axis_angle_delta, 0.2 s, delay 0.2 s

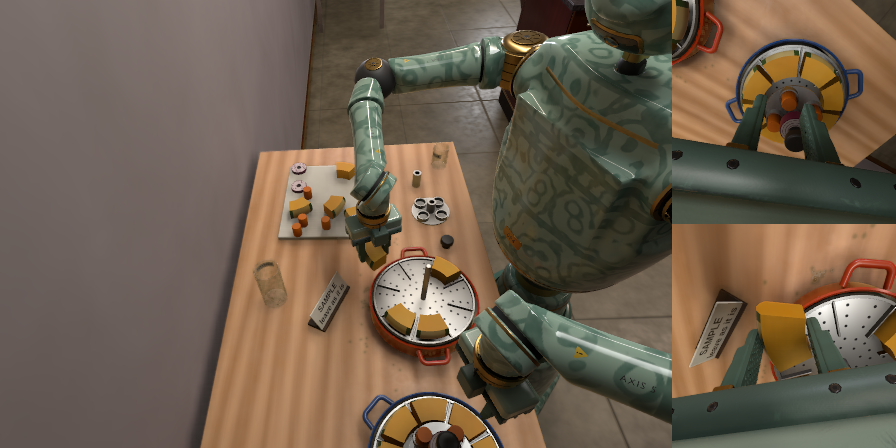R 446 -81 124, -1 -1 -100, -100 -3 1, 46. L 421 301 227, 0 0 -100, -3 100 0, 36. Base. Camera 648 454 867, -15 -65 -75, -95 30 -7

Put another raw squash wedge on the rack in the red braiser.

right position: 0.1 7.7 -0.8; rotation: 0.01 -0.03 -1.00 15.2; gripper: 4.2
left position: 0.0 0.0 0.0; rotation: -0.96 -0.27 -0.03 0.1
base: 0.0 0.0 0.0
